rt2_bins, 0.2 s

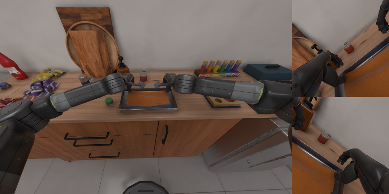R 623 -125 50, 37 2 -93, 93 7 37, 34, tips 15 22 124, 23 71 125, 6 71 125, -10 40 66, -22 39 59. L 624 91 51, 37 -3 -93, -92 8 -37, 34, tips 15 -23 124, 24 -71 126, 7 -71 125, -10 -40 66, -22 -39 60. Base. Head 0 36. Camera 148 0 413, 73 0 -68, 0 -100 0

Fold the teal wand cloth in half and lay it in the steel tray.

0 131 128 128 128 128 128 164 128 128 128 128 128 128 128 128 128 128 128 128 128 128 128 131 128 128 128 128 128 166 128 128 128 128 128 128 128 128 128 128 128 128 128 128 128 128 128 128 128 128
